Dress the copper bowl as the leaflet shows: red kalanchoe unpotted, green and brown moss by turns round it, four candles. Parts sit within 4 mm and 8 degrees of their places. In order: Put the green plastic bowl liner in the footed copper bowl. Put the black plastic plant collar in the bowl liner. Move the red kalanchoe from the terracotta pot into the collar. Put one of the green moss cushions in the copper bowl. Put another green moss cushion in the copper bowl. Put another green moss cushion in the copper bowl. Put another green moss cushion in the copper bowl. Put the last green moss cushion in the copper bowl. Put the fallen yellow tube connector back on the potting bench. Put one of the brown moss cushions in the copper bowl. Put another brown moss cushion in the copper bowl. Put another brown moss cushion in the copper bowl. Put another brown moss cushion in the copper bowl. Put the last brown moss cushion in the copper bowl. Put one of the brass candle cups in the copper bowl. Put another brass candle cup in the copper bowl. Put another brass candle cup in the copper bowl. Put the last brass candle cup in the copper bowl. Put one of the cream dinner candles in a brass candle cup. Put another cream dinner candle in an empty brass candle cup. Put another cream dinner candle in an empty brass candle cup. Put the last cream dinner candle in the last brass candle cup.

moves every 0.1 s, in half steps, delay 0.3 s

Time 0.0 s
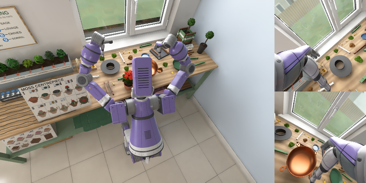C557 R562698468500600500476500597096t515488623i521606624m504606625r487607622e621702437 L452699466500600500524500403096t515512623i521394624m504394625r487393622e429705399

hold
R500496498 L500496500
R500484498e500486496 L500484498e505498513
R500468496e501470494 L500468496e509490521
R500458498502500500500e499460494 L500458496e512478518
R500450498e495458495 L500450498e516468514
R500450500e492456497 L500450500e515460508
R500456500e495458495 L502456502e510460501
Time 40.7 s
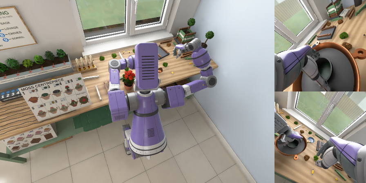C557 R604704470500600500462500592014t515532625i524561626m506561625r490540566e654701405 L552760484500600500489500401096t515515621i521392623m504388623r487392620e479707431

hold
hold
hold
hold
L500488500
L500466500
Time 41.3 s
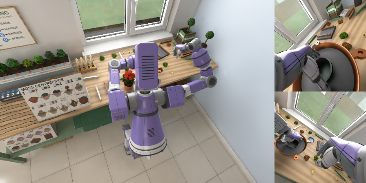C557 R604704470500600500462500592014t515532625i524561626m506561625r490540566e654701405 L552760484500600500489500401096t516515621i521391623m504391624r487391620e479707431

L500444500e500464498
L500430500e500454496
L500432500
L500450500
L500468500
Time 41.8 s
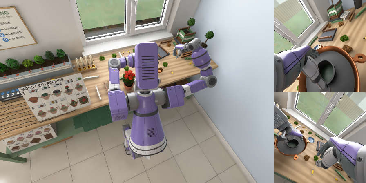C557 R604704470500600500462500592014t515532625i524561626m506561625r490540566e654701405 L552752484500600500489500401096t515515621i521391623m504391624r487391620e479703431

hold
L500496500
hold
hold
L483472492502498500500
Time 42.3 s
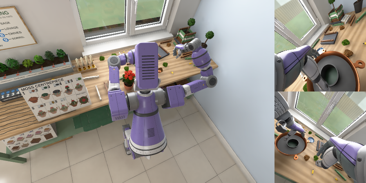C557 R604704470500600500462500592014t515532625i524561626m506561625r490540566e654700405 L552742484500600500489500401096t515515621i521391623m504391624r487391620e479696430

L462442481
L447422475500498500500
L443416475498498502500e452452478
L443414475498496502500e453452474
L443412473e453458472
L439418472500498500500e451462470
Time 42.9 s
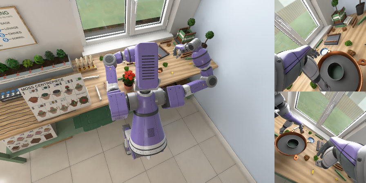C557 R604704470500600500462500592014t515532625i524561626m506561625r490540566e654700405 L544729480500600501491501400096t515515621i521391623m504391624r487391620e472691428

L431426469500498500500e448468467
L423442467498496500500e442478465
L418460464498496502500e432488460
L410482459500496502500e425500455
L403494456500496500500e418510448
